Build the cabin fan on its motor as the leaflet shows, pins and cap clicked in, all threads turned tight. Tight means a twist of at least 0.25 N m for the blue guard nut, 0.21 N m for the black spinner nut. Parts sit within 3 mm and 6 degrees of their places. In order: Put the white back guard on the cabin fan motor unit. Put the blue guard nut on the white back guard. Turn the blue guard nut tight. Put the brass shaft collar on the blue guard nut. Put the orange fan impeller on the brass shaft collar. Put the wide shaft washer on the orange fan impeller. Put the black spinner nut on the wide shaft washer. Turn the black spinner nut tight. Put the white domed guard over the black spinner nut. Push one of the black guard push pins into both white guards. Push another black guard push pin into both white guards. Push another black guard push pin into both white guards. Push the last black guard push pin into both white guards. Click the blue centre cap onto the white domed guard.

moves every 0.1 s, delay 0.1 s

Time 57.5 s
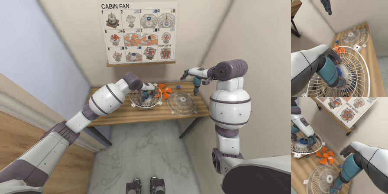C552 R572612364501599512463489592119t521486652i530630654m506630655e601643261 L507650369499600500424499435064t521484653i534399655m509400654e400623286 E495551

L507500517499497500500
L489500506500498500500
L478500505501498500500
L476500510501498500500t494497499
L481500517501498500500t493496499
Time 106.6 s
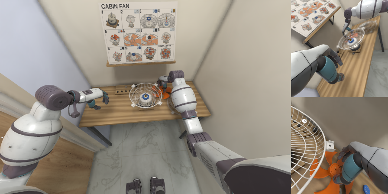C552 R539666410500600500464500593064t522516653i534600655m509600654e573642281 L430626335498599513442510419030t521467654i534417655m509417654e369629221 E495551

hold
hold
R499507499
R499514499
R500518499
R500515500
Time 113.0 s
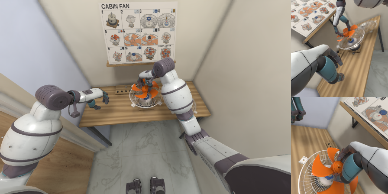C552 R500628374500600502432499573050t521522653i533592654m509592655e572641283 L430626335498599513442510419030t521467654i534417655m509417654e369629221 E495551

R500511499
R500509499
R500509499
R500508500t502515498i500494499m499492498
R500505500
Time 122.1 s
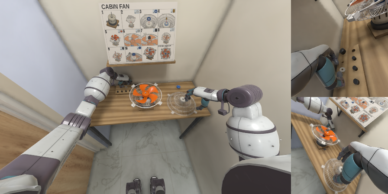C552 R576625337499599514443488581061t521518653i534598654m509599655e615641224 L450674424498599515413506450016t524468633i526416635m508446593e410619296 E495551

L501511500
L501512500500500499500
L501509501
L500507500
L500506500
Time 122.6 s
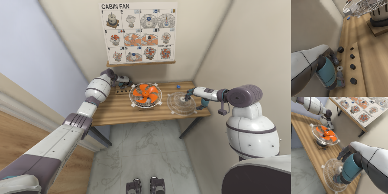C552 R576625337499599514443488581061t521518653i534598654m509599655e615641224 L450679424500599515414507450016t524468633i526416635m508446593e412619296 E495551

Lt500500501
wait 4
Lt500501502
hold
hold
Lt500498501i500503500
Lt500496500i500505500
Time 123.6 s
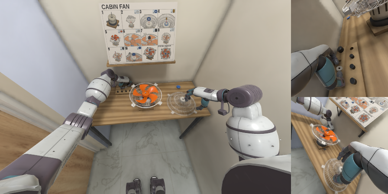C552 R576625337499599514443488581061t521518653i534598654m509599655e615641224 L450679425499599515414507450016t524467633i526416635m508446593e412619297 E495551

hold
Li501504500
hold
Lt500498501
Lt500498501
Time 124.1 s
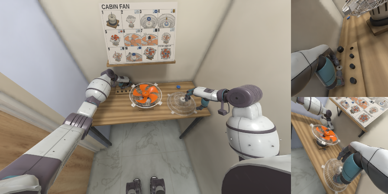C552 R576625337499599514443488581061t521518653i534598654m509599655e615641224 L450679425499599515414507450009t524464632i527422635m508446593e412619297 E495551

Lt500502500m500500499
Lt500500499i500503499m500500497
Lt500499500i500504499m500501496
Lm500500496
Lm500500496
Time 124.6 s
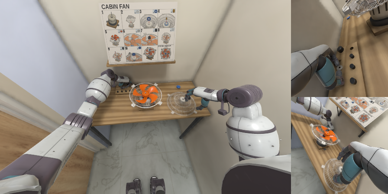C552 R576625337499599514443488581061t521518653i534598654m509599655e615641224 L450679425499599515414507450006t524462632i527425634m508446589e412619297 E495551

Lt500498500m500500496
Li500499500m500500496
Lm500500497
Lt501500501i500498501m500499499
Lt500502501i499497501m500500502
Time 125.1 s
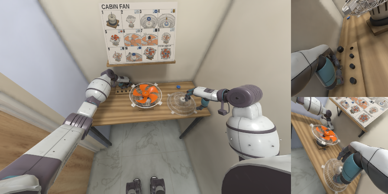C552 R576625337499599514443488581061t521518653i534598654m509599655e615641224 L450679424499599515414507450005t524461632i527425634m509446584e412619297 E495551

Lm500500505
Lm500500505
Li500499501m500500504
Lt500500501i500500501
Li500501500m500500499
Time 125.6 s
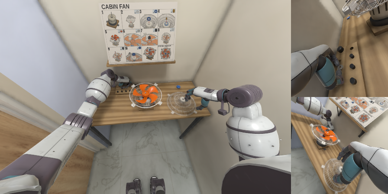C552 R576625337499599514443488581061t521518653i534598654m509599655e615641224 L450679425500599515414507450006t524461632i526424635m509446589e412619297 E495551

Lm500500498
Li500500501
hold
Lt501501501m500500501
L502502499i500499500m500500502
L503501499
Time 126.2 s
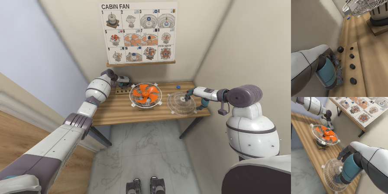C552 R576625337499599514443488581061t521518653i534598654m509599655e615641224 L450679424500599515414507450006t524462633i527424635m509446590e412619297 E495551

L504500499500501500500
L504499499m500500501
Lt500501500
Lt500499500i500498501m500500503
hold
hold
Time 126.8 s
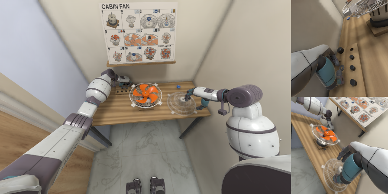C552 R576625337499599514443488581061t521518653i534598654m509599655e615641224 L451679424500599515413507451006t525462633i527424635m509446593e413619296 E495551

L503504499500500501500t500497500i500502501
L503507498t499495500i500504501
L503507498
Lt500500499i501504501
Lt500501499i500505500
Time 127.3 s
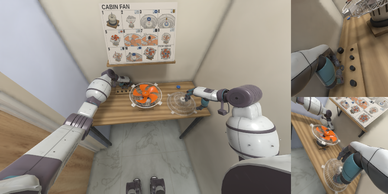C552 R576625338499599514443488581061t521518653i534598654m509599655e615641224 L451679425500599515414508450003t524460634i527426635m509446593e413620297 E495551

hold
Li500505500
hold
Li500505500
Lt500498500i500501500
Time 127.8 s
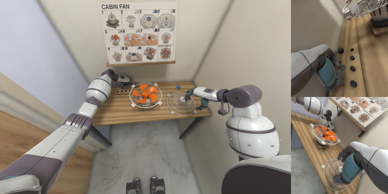C552 R576625337499599513443488581061t521518653i534598654m509599655e615641224 L452679425500599515414508450003t524462633i527431636m509446593e413620297 E495551

L502503498t500496499i500502499m500500498
L502498497m500501496
L502493498t501495499i501503499
L502490499m500500496
L501486500m500500496
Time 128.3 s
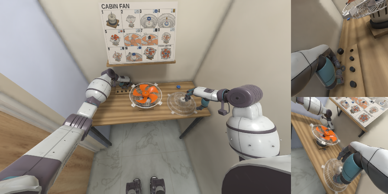C552 R576625337499599514443488581061t521518653i534598654m509599655e615641224 L452676424499599515413507450000t525458633i528434635m509447589e412620296 E495551

L500487500t500497499i500501499m500500496
L499493500i500502500m500500497
Lt499498501i499501501m500499507
Lt500496501
Lt500496501i500500501
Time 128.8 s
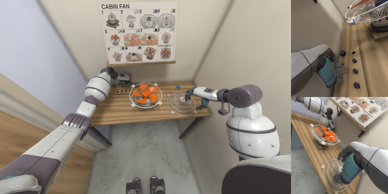C552 R576625337499599514443488581061t521518653i534598654m509599655e615641224 L452673424499599515413507451000t524454633i528435635m509446591e411619296 E495551

Lt500499500i499495500
L501501499499503500500t500504500i499491500
L501502498499507500500t500509501i499489500
L500502498499511500500t500511501i499489500
L500503497499513500500i499492500
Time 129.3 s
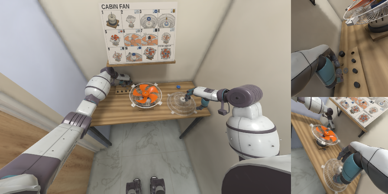C552 R576625337499599514443488581061t521518653i534598654m509599655e615641224 L452673423500599514409506459005t524460634i527423636m509446593e412617298 E495551

L501501498499514499500t500505500
L501502497498515499500t500502499
L501502497498514499500
L501502497498513500500
L501502497499511500500
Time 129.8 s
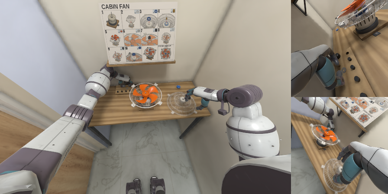C552 R576625337499599514443488581061t521518653i534598654m509599655e615641224 L453674421505599511401507487012t524465633i526419636m509446593e415610306 E495551

L500500498499508500500
L500501499499504500500
hold
hold
hold
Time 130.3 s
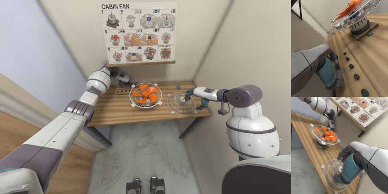C552 R576625337499599514443488581061t521518653i534598654m509599655e615641224 L453674421506599510401507492012t524465633i526419636m509446593e417607308 E495551

hold
L500500500
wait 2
L501506500
L502512500
L502513500
L500510500
L499507500
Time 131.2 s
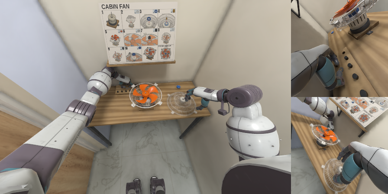C552 R576625337499599513443488581061t521518653i534598654m509599655e615641224 L453678421506599510401507492012t524465633i526419636m509446593e418607309 E495551

L500506500
hold
hold
L500504500t500500501
hold
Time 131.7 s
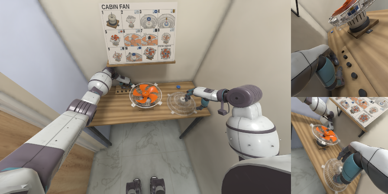C552 R576625337499599514443488581061t521518653i534598654m509599655e615641224 L453679421506599510401507491012t524464633i526419635m509446593e419607310 E495551

hold
Lt500501502
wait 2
Lt500498501i500503500
L500505500500500500500t500496500i501505500
hold
Li501505500
L500504500i500504501
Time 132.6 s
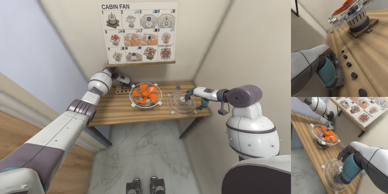C552 R576625337499599514443488581061t521518653i534598654m509599655e615641224 L453679421505599510401506491007t524461632i527423635m509446593e419607310 E495551

Lt500499501i500504501
Lt500502500i499500500m500500499
Lt500500499i500501499m500500496
hold
L499503500t500498500i500503500m500500496
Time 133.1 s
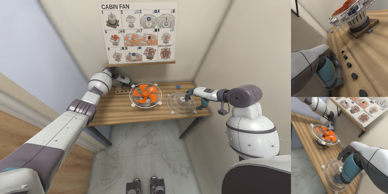C552 R576625337499599514443488581061t521518653i534598654m509599655e615641224 L454679421506599510401507491006t524462632i527425634m509446590e419607310 E495551

L499499500m500500496
L499495500
L499491500t501497499i501503499m500500496
L500488500
L500488499
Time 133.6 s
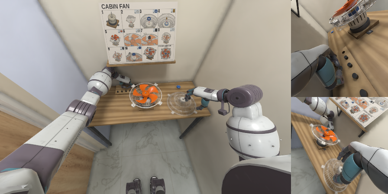C552 R576625337499599514443488581061t521518653i534598654m509599655e615641224 L453676421506599510401506491006t524462633i527426636m509445584e418607309 E495551

L500489499
L500493500
hold
hold
hold
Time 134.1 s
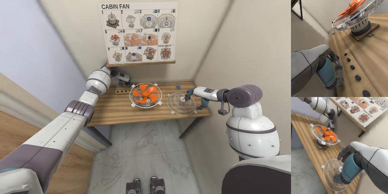C552 R576625337499599514443488581061t521518653i534598654m509599655e615641224 L453672421506599510401507491006t525462633i527426636m509445584e417607308 E495551

hold
L499494490500497500500
L497487480500493500500
L494482470500489499500
L494475464501486498500
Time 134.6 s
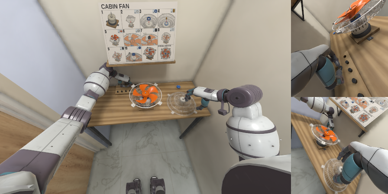C552 R576625337499599514443488581061t521518653i534598654m509599655e615641223 L452667414504599511402506482006t525462633i527426636m509445584e408616298 E495551

L496472458501485498500
L500470455501484498500
L506468456500483497500
L513467459500482497500
L523467465500483498500
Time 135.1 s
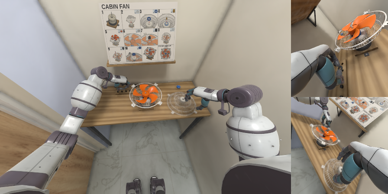C552 R576625337499599514443488581061t521518653i534598654m509599655e615641224 L455648390503599515414510450006t525462633i527426636m509445584e395630273 E495551

L534469472499484500500
L543473479498485500500
L548479484498486501500
L552486487498487501500
L553491488498487501500
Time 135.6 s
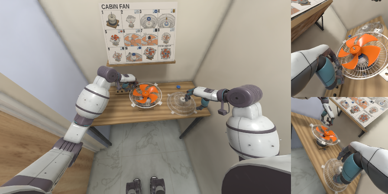C552 R576625337499599513443488581061t521518653i534598654m509599655e615641224 L480637379499599512431508428006t525462633i527426636m509445584e405636271 E495551

L552496487499488501500
L548500488500490501500
L536505490500493500500
L522508494500495500500
L510506497
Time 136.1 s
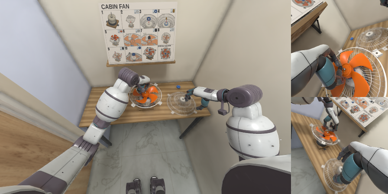C552 R575625337499599513443488581061t521518653i534598654m509599655e615641224 L499638374496599511442507419006t525462633i527426636m509445584e421640273 E495551

hold
hold
hold
L500501500
hold
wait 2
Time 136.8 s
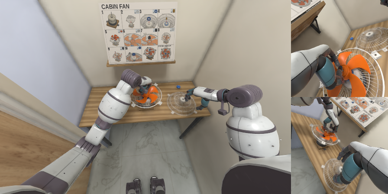C552 R576625337499599514443488581061t521518653i534598654m509599655e615641224 L499638374496599511442507419006t525462633i527426636m509445584e422641272 E495551

L499501500
L498502501
L498502501
L499501500500500499500
hold
L500500500
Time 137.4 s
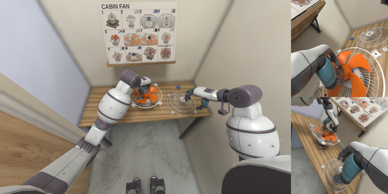C552 R576625337499599514443488581061t521518653i534598654m509599655e615641224 L499639374497599511442507419006t525462633i527426636m509445584e421641272 E495551

hold
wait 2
L500501500501501500500
L500502500
L500503500501500501500
L500504501
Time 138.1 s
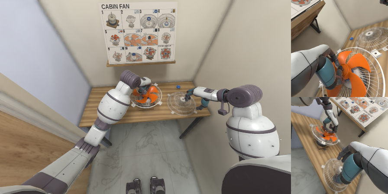C552 R576625337499599514443488581061t521518653i534598654m509599655e615641224 L499640375496599512442508419006t525462633i527426636m509445584e421641271 E495551

L500506500
L500506500
hold
hold
hold
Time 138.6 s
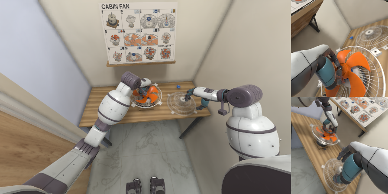C552 R576625337499599514443488581061t521518653i534598654m509599655e615641224 L499642375496599513442508419006t525462633i527426636m509445584e421642270 E495551

hold
Lt499497500i500504498m500500499
hold
hold
L500501500
L500503500500500501500
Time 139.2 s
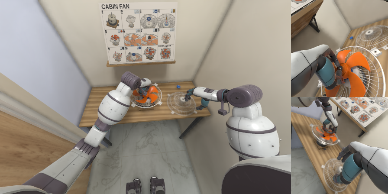C552 R576625337499599514443488581061t521518653i534598654m509599655e615641224 L499642375496599513442508419006t524462634i527426635m509445583e421642270 E495551

L499503499
hold
L500501499
hold
L501501500
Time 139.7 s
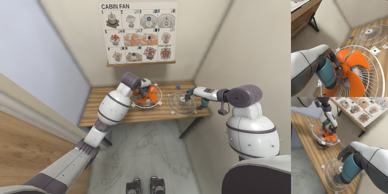C552 R576625337499599514443488581061t521518653i534598654m509599655e615641224 L498643374495599513442507419006t523462634i527426635m509445583e421642270 E495551

L501502501
L500502500
L499502500
hold
L500502500
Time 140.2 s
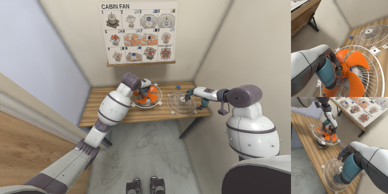C552 R576625337499599514443488581061t521518653i534598654m509599655e615641224 L498643375495599513442507419006t523462634i527426635m509445583e421642270 E495551

hold
hold
Lt500498499i500502499
Lt500500501i500501500
Lt500501500i500499500
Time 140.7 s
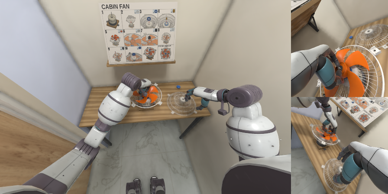C552 R576625337499599513443488581061t521518653i534598654m509599655e615641224 L499643374495599512442507419005t523462633i527426635m509445583e421642270 E495551

hold
Lt500502500i500498500
Lt500503501
Lt500507501i499494500m500500501
Lt501510500i498488500m500500505
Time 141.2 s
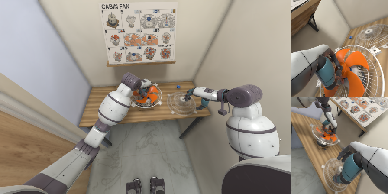C552 R576625337499599514443488581061t521518653i534598654m509599655e615641224 L499643374495599513442507419009t523463633i527423635m509445583e421642270 E495551

Lt501511501i498487500m500500507
Lt501509501i498489500m500500507
Lt501506501m500500505
Lt501500500i500498500m500500503
Lt500497500i500504500m500500501
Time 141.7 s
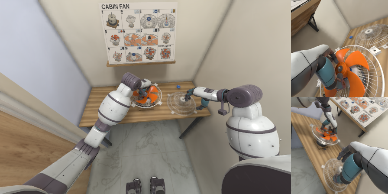C552 R576625337499599514443488581061t521518653i534598654m509599655e615641224 L499643374495599512442507419026t524474633i525409635m509446592e421642270 E495551

Lt500496500m500500496
hold
Lm500500496
Lm500500496
Li500503499m500500496
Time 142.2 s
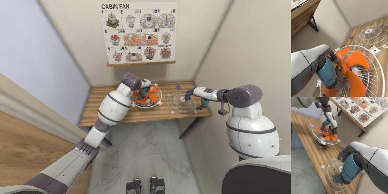C552 R576625337499599514443488581061t521518653i534598654m509599655e615641224 L499644374495599512442507419022t524470633i525411636m509446587e421642270 E495551

L499497499
L499489499m500500498
L499480499i501504499
L499473499t500499500i500503500
L500474499t500498500i500502500
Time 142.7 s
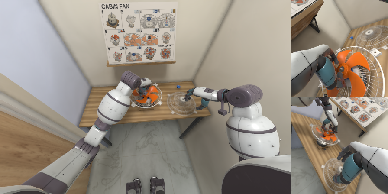C552 R576625337499599514443488581061t521518653i534598654m509599655e615641224 L498636374495599513442508419019t524470633i525415635m509446584e421640273 E495551

L500480500t500501500i500500501m500500509
L499488500t500500501m500500508
L499494500t500501500i500499500m500500507
Lm500500503
hold
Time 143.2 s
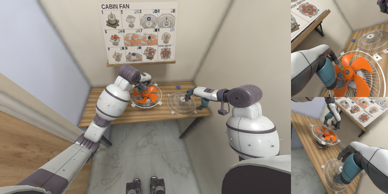C552 R576625337499599513443488581061t521518653i534598654m509599655e615641224 L498630374495599513442508419019t524470633i525415635m509446592e421638276 E495551

hold
Lt500500502i500498503
Lt500506510i500489513m499499512
Lt501519518i501473519m498488537
Lt500535517i505463514m499454556
Lt498536509i506473506m501428547
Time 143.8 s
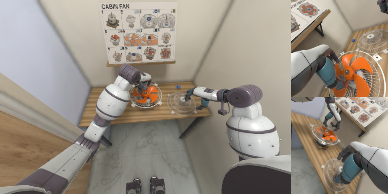C552 R576625337499599514443488581061t521518653i534598654m509599655e615641224 L498630374495599513442507419075t525496653i528380655m507421643e421638276 E495551

Lt499523502i507487501m502437523
Lt498510499
Lt498504499i503497499m501488499
hold
L496500503501500500500t499496501i500501500m500504500
